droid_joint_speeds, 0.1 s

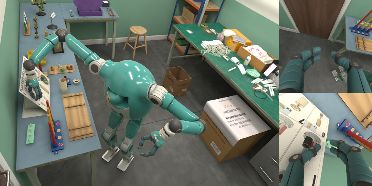R joints 37 120 -41 102 -50 54 84, 408 -501 182, 20 20 -96, -3 98 20, 23, tips 0 -21 145, 12 19 147, -12 19 147. L joints 1 71 45 132 -82 78 -84, 387 339 277, 53 -44 -73, -51 -85 14, 24, tips 0 21 145, 12 -20 146, -12 -20 146. Torso joints 436. Base. Camera 985 514 1260, -68 -29 -67, -51 85 14

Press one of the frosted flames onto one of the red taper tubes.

[-0.01, -0.04, 0.03, -0.03, -0.03, 0.03, 0.02, 0.81, 0.000, 0.000, 0.000, 0.000, 0.000, 0.000, 0.000, 0.000, 0.000, 0.02, 0.02, -0.04, -0.01, -0.01, -0.02, 0.01, 0.81, 0.000, 0.000, 0.000, 0.000, 0.000, 0.000, 0.000, 0.000, 0.000, 0.000, 0.015, 0.005, 0.02]
